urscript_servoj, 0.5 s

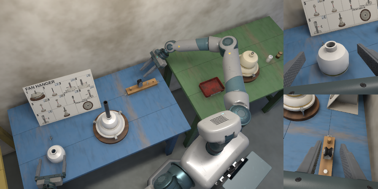R joints 94 51 -114 87 -44 38 -62, 708 -231 189, 24 67 -71, 94 -35 0, 45. L joints 35 71 -61 71 -3 35 -110, 674 542 101, 77 -54 -34, -57 -82 0, 128. Torso joints 686. Base. Camera 31 469 1655, 34 -34 -88, -69 -72 2
servoj([1.6461, 0.8943, -1.9932, 1.5159, -0.7658, 0.6613, -1.0837]) # right
rq_move(164) # right
servoj([0.6091, 1.2395, -1.0654, 1.2403, -0.0583, 0.6109, -1.9265]) # left
rq_move(0) # left
set_torso([0.686])
set_base([0.000, 0.000, 0.0000])

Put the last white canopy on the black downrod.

servoj([1.6424, 0.8939, -1.9921, 1.5145, -0.7649, 0.6598, -1.0868]) # right
servoj([0.6400, 1.1423, -1.1046, 1.1355, -0.0536, 0.6232, -1.9676]) # left
set_torso([0.688])
set_base([0.000, 0.000, -0.0004])
